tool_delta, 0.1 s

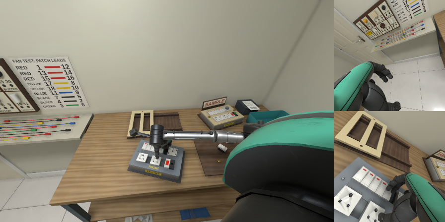R -30 557 393, -4 99 -12, 23 13 96, 53, tips 15 12 125, 23 79 125, 6 80 125, -10 40 66, -21 39 60. L -656 259 -60, 1 100 0, 58 0 -81, 55, tips 15 -12 124, 24 -81 126, 6 -82 125, -10 -40 66, -21 -39 60. Base. Head -35 37. Camera 637, 1 61 79, 100 -1 0

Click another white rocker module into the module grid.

R499500515502499500502t500501500i501502500m500501500r500500500l501500500 L500499501500500500501t500501500m500499500r500500500l500500500 B500500500
